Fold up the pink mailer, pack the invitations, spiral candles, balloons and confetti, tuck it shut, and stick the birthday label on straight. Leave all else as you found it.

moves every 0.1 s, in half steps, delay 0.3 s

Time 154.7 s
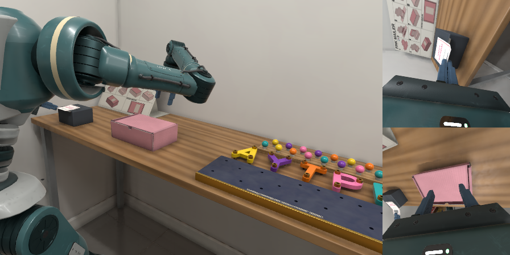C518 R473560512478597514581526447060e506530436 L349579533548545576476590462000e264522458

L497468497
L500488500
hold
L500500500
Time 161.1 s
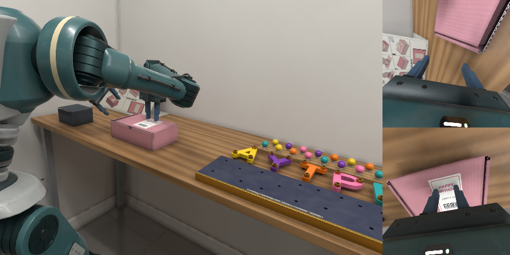C518 R461582512500600500584500445036e496537446 L417572528535576555458565437080e323520492

R496496493
R490480485
R483482475
R480498469
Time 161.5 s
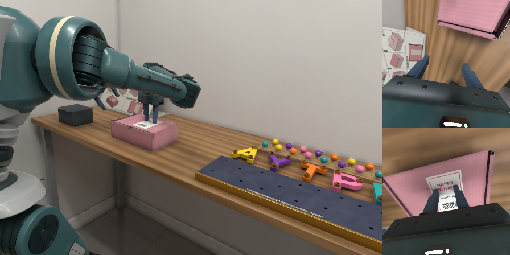C518 R461583511500600501584501445036e497538446 L413570534532582548455557432080e323518492

R485522478500500500500
R494530492
R499522499
R500512500
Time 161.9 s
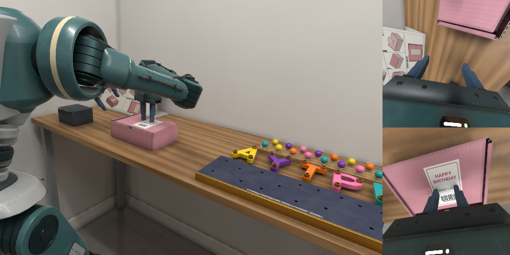C518 R458581507500600500584500445036e498538444 L413570534531582548455557432080e323518492

R496494493 L501502501
R490478485
R483480475
R478500468
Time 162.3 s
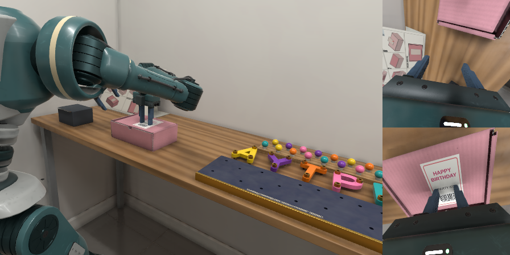C518 R457584506500600501584500445036e498539443 L413570534531582548455557432080e323518492

R484522476
R494530492
R499520499
R500514500
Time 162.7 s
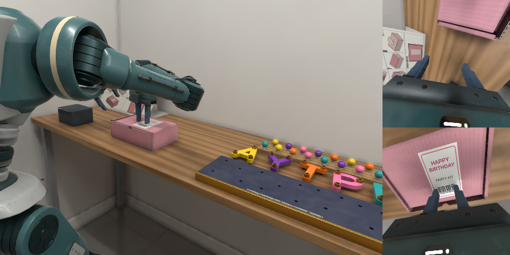C518 R454582501500600500584500445036e499539442 L414570534531582548455557432080e323518492

hold
hold
hold
hold
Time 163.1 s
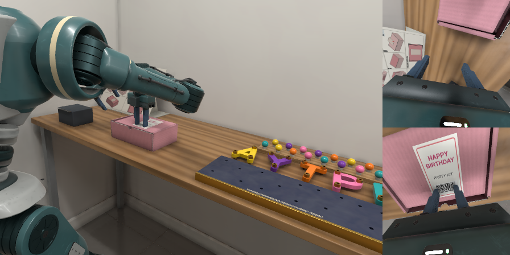C518 R453584500500600501584500445035e499540441 L414570534531582548455557432080e323518492

hold
L501502504
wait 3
R500490500
R503464500499500501540
R508430500500500500540
R521416493500500500540e517452500
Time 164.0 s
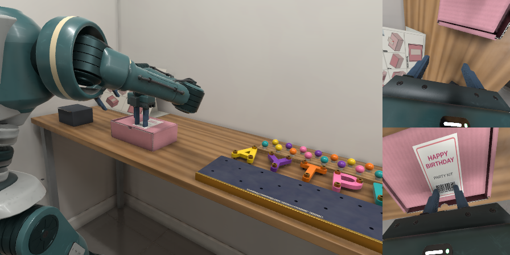C518 R453584500500600501584500445035e499540441 L414570534531582548455557432080e324518492

R545428485500500500533e532440481
R569448478
R584464473
R589472472
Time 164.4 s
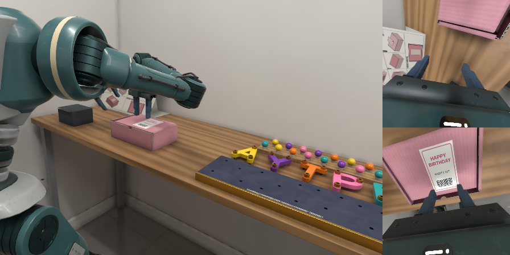C518 R455572499500600500584500445056e501535442 L414570535531582548455557432080e323518492

R589476472
R586478472
R572482478
R552488484
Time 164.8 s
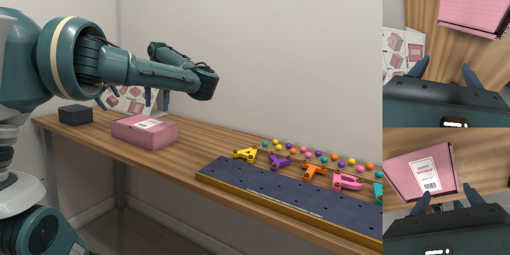C518 R471563494500600501584500445080e509527431 L414570535531582548455557432080e323518492

R528494491
hold
hold
hold
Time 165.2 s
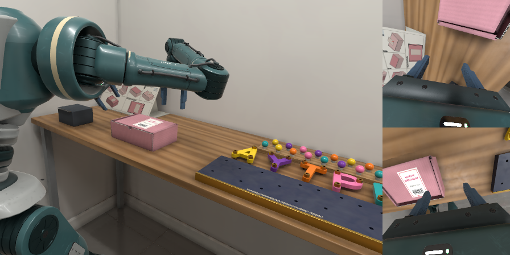C518 R486559489500600501584501445080e514524421 L414570535531582548455557432080e323518492

hold
hold
hold
hold
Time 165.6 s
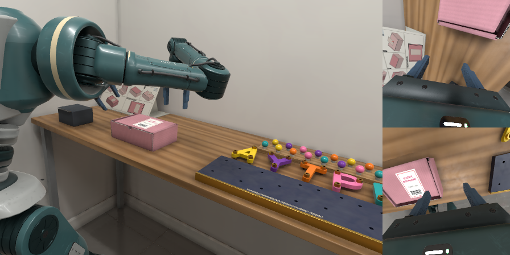C518 R487559489500600500584500445080e514524421 L414570535531582548455557432080e323518492

hold
hold
hold
hold
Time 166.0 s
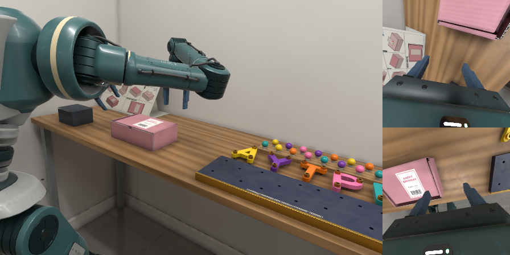C518 R487559489500600500584500445080e514524421 L414570535531582548455557432080e323518492

done
